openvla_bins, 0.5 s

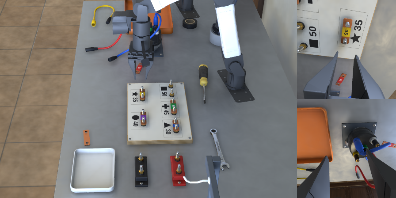R 32 -357 1893, -7 83 56, 22 56 -80, 75. L -27 -76 1663, -2 78 63, -100 -3 1, 33. Camera 1033, 0 -79 -61

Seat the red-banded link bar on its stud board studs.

128 128 128 128 128 128 255 121 80 189 138 149 143 112
